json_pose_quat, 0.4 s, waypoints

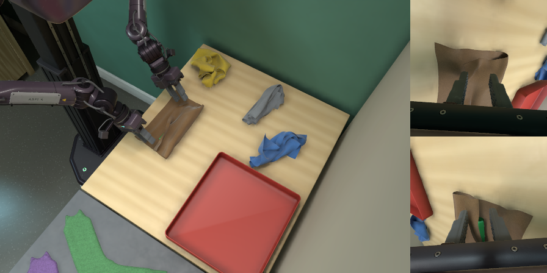R 331 -94 843, 60 11 -80, -80 0 -60, 33. L 326 115 841, 60 -5 -80, 80 13 59, 33. Base. Camera 799 -510 1957, -24 42 -88, 85 53 2
{"right": {"position": [0.331, -0.094, 0.843], "rotation": [0.259, -0.682, 0.658, -0.187], "gripper": 0.033}, "left": {"position": [0.326, 0.115, 0.841], "rotation": [0.254, 0.631, 0.708, 0.191], "gripper": 0.033}, "base": [0.000, 0.000, 0.000]}

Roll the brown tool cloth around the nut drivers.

{"right": {"position": [0.332, -0.086, 0.858], "rotation": [0.202, -0.697, 0.678, -0.117], "gripper": 0.038}, "left": {"position": [0.333, 0.104, 0.857], "rotation": [0.170, 0.662, 0.714, 0.150], "gripper": 0.038}}
